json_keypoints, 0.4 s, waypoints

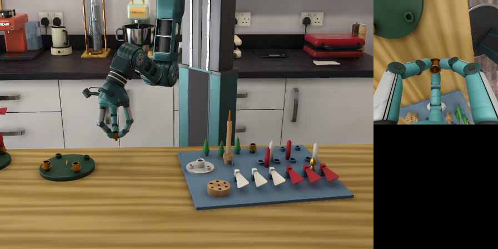R 443 120 94, -1 1 -100, -100 6 1, 17, tips 0 -17 151, 14 8 151, -14 8 151. Base. Camera 1216 1168 600, -68 -65 -35, -69 72 1
{"arm": {"points": [444.2, 119.4, 213.6, 461.4, 118.9, 93.5, 424.9, 121.1, 93.8], "thumb": [0.0, -17.2, 151.2], "index": [14.1, 8.2, 151.2], "middle": [-14.0, 8.1, 151.3]}, "base": [0.0, 0.0, 0.000]}

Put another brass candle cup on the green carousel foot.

{"arm": {"points": [511.9, 80.5, 202.8, 523.1, 79.6, 82.8, 501.3, 81.5, 82.7], "thumb": [0.0, -12.5, 149.2], "index": [8.1, 4.3, 148.2], "middle": [-8.1, 4.3, 148.3]}}
